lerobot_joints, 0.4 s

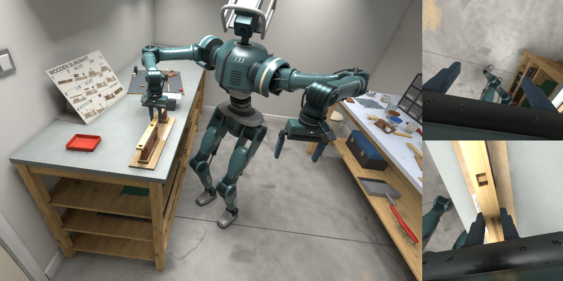R joints 84 32 -88 98 -95 89 23, 465 -112 111, 0 1 -100, 67 -74 -1, 27. L joints 9 107 -4 93 -73 95 -133, 353 535 268, -1 0 -100, 71 -71 -1, 110. Torso joints 428. Base. Camera 950 720 690, -59 -55 -58, -73 68 10
{"right_j1.pos": 84.1, "right_j2.pos": 32.4, "right_j3.pos": -88.3, "right_j4.pos": 97.8, "right_j5.pos": -95.1, "right_j6.pos": 88.7, "right_j7.pos": 23.0, "right_grip.pos": 24, "left_j1.pos": 9.1, "left_j2.pos": 107.3, "left_j3.pos": -3.8, "left_j4.pos": 93.2, "left_j5.pos": -72.8, "left_j6.pos": 95.0, "left_j7.pos": -133.1, "left_grip.pos": 100, "t1.pos": 428.2, "forward.pos": 0.0, "left.pos": 0.0, "turn_left.pos": 0.0}

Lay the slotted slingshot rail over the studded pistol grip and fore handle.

{"right_j1.pos": 84.0, "right_j2.pos": 31.8, "right_j3.pos": -88.3, "right_j4.pos": 97.5, "right_j5.pos": -95.1, "right_j6.pos": 88.7, "right_j7.pos": 23.2, "right_grip.pos": 14, "left_j1.pos": 9.1, "left_j2.pos": 107.3, "left_j3.pos": -3.8, "left_j4.pos": 93.2, "left_j5.pos": -72.8, "left_j6.pos": 95.0, "left_j7.pos": -133.2, "left_grip.pos": 100, "t1.pos": 428.2, "forward.pos": 0.2, "left.pos": 0.2, "turn_left.pos": 0.0}
